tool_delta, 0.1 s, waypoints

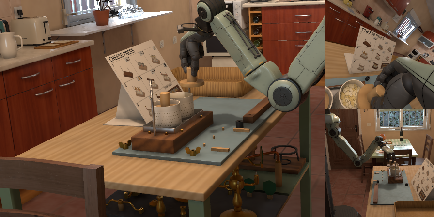R 69 346 1804, -5 99 13, -30 -14 94, 24, tips 19 33 148, 31 75 150, 8 77 150, -14 51 67. Base. Camera 574, -2 25 97, 100 8 0

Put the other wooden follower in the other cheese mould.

R546506524500500500486t502516496i499492498m500494498r500499501 B500500499
